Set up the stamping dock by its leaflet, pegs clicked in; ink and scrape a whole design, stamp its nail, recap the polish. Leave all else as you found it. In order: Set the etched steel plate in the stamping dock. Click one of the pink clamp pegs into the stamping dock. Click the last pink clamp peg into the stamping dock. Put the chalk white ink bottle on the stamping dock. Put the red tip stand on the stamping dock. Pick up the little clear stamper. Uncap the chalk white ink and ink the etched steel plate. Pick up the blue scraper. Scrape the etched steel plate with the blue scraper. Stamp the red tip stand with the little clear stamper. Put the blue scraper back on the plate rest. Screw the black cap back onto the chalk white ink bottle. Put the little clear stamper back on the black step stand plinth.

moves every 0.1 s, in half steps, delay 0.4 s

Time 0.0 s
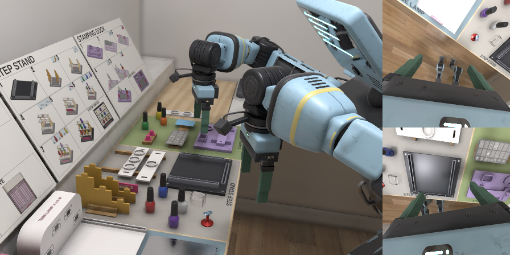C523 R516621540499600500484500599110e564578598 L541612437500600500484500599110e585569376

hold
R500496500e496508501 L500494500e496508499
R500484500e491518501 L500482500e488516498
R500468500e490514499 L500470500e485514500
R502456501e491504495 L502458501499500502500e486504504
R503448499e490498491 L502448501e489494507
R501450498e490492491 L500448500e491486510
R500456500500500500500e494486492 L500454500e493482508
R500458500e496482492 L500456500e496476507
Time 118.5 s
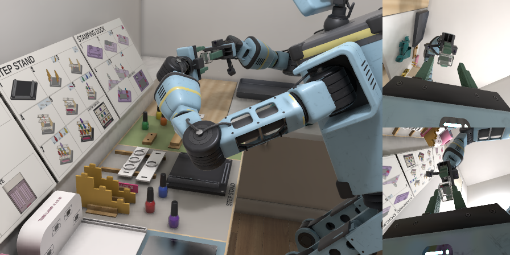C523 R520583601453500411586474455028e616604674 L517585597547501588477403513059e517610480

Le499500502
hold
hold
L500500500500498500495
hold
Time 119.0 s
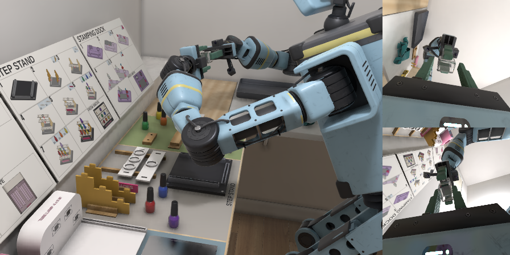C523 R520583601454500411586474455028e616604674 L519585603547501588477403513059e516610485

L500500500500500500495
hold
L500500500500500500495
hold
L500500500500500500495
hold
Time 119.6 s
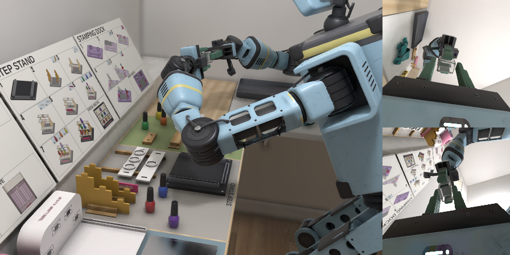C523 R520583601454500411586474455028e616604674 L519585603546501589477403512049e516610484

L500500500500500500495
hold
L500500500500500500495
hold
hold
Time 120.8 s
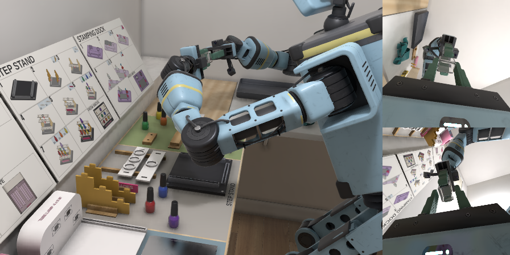C523 R520583601453500411586474455040e616604674 L519585603546501589477403513038e516610484

R524500545500500500540 L483508447490498499500
R534500561500500500540 L486520424473492498500
R538500573500500500540e550508515 L494536406453486496500
R540500573500500500538e549510511 L500548391439482496500
R536500566e541506509 L501552383433482494500
R526500552e528508504 L499552380433482494500
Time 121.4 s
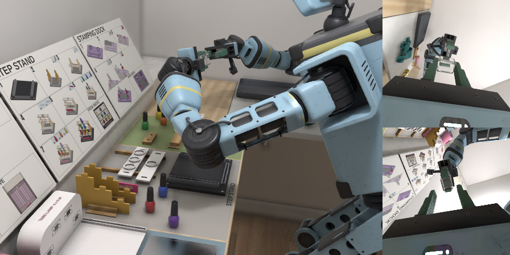C523 R523583607453500412585474455058e620604676 L517586596545504589477404516038e516609478

R517500534e516512501 L500552379433480494500
R509500519 L499550376433478494500
L499548374435472494500
L499548376441464494500
L499546376447454496500
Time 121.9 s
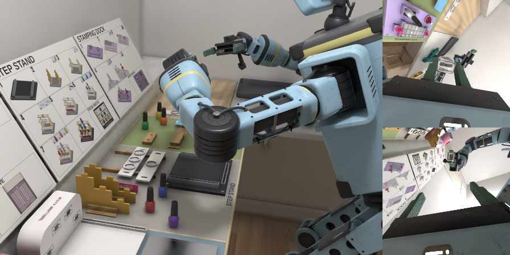C523 R533583626453500412585474455110e633607679 L516600562530555578465431563038e523585446

L497544375451450497500
L497542375452448500500
L499542376452446500500
L501542377453448498500
L501550387459454498500
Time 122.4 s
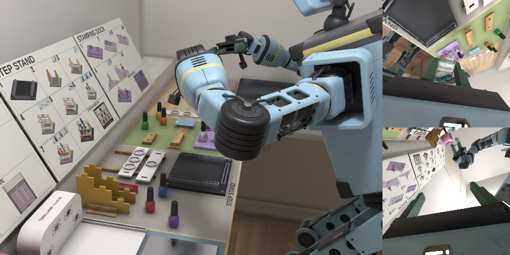C523 R534583627453500412585474455110e633607679 L515613528512589545436472572038e536577430

L501564408467464498500
L499578435479478500500
L498584458489490501500
L500580473
L500568481
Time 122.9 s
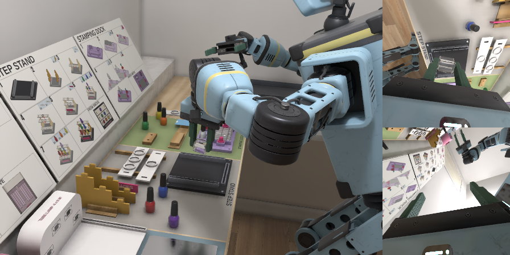C523 R534583627453500412585474455110e633607679 L515626495500600508409497540038e549574421

L500552487500498500500
L500536492
L499520496
hold
L500500500
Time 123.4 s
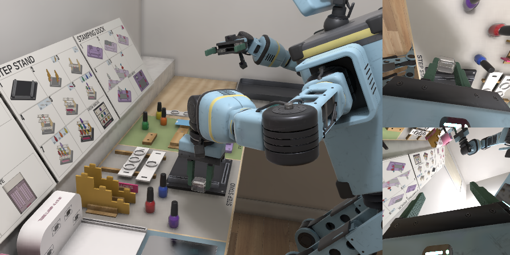C523 R534583627453500412585474455110e633607679 L515646485500600500406500533038e551574420

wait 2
L500500500
L500502500
L500504500
L499506502
L499508502
L499508502
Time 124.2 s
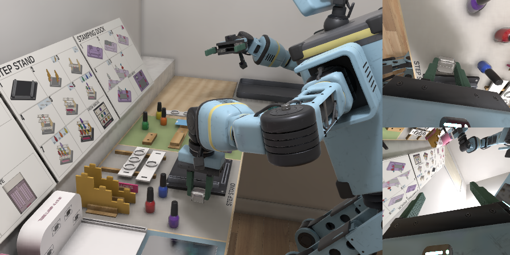C523 R534583627453500412585474455110e633607679 L515650484500600500406500533038e551574420

L500508500
L500508500
L500508500
L500506500
L500504500
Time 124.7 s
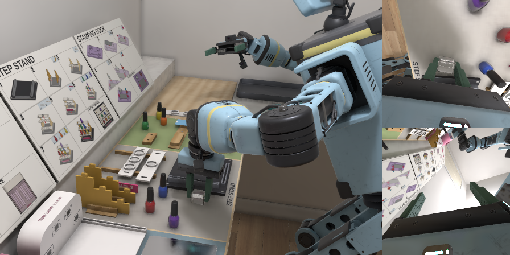C523 R534583627453500412585474455110e633607679 L515652485500600500406500533038e550575420

L500500500
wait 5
L500500500500500500513
hold
hold
hold
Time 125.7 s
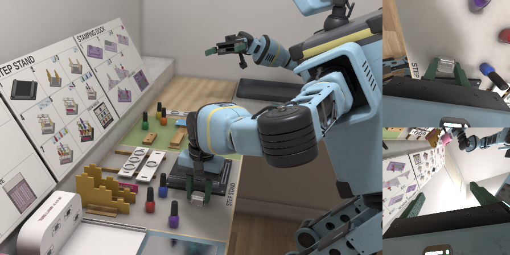C523 R534583627453500412585474455110e633607679 L515653485500600500406500533038e550575420

L500496500
L500488500
L500476500
L500460500
L500442500500502500540
L501424498500502500540
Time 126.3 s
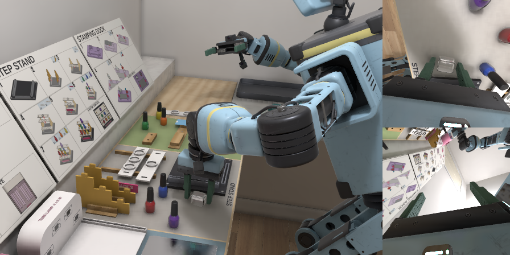C523 R534583627453500412585474455110e633607679 L515653485500600500406500533051e550575420

L501412498500500500540
L500406500500500500540
L500408500500500500528
L500420500
L500438500
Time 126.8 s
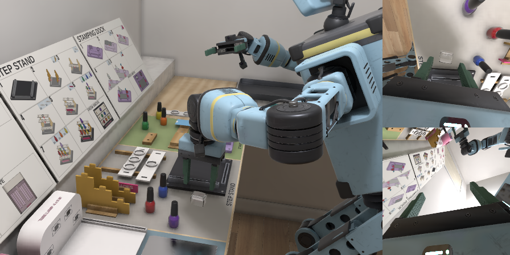C523 R534583627453500412585474455110e633607679 L515637485500600500406500533075e554571418

L500458500
L500474500
hold
hold
hold
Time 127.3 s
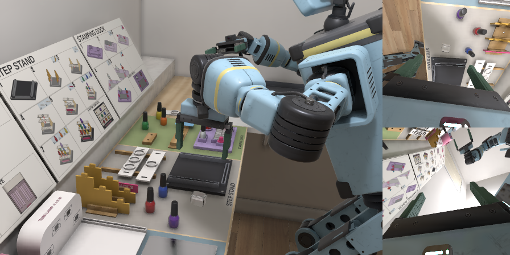C523 R534583627453500412585474455110e633607679 L515617484499600501406499533110e554570418

hold
hold
hold
hold
hold
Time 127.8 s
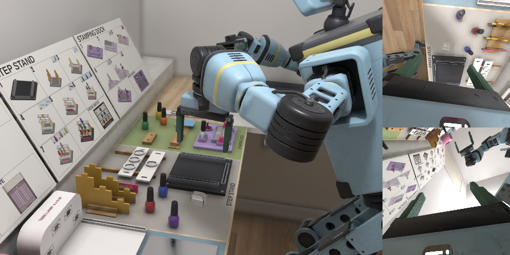C523 R534583627453500412585474455110e633607679 L515613484500600501406499533110e553570418

hold
hold
hold
hold
hold
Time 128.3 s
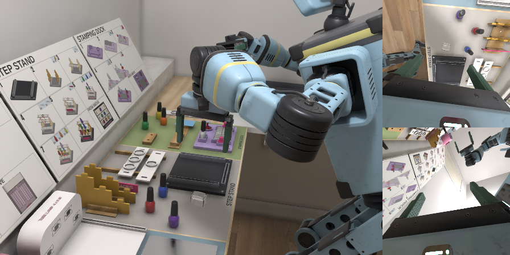C523 R534583627453500412585474455110e633607679 L515613484500600500406500533110e553570418

done
